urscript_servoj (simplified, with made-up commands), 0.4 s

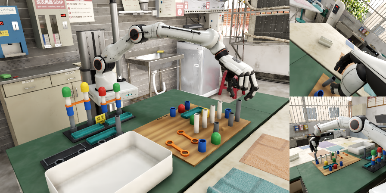R joints -27 52 48 -23 48 4, 835 384 967, 5 2 -100, 96 27 5, 48, tips 22 32 176, 34 101 178, 9 101 178, -14 57 94, -30 56 84. Torso joints 478. Base. Camera 1417 -451 1317, -82 46 -34, 50 86 -6
servoj([-0.4660, 0.9081, 0.8367, -0.3972, 0.8312, 0.0691])
rq_move(165)
set_thumb([0.022, 0.032, 0.176])
set_index([0.034, 0.101, 0.178])
set_middle([0.009, 0.101, 0.178])
set_ring([-0.014, 0.057, 0.094])
set_little([-0.030, 0.056, 0.084])
set_torso([0.478])
set_base([0.000, 0.000, 0.0000])

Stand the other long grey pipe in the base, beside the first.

servoj([-0.4648, 0.9031, 0.8599, -0.3891, 0.7987, 0.0821])
rq_move(166)
set_ring([-0.014, 0.057, 0.093])
set_base([0.000, 0.000, 0.0001])
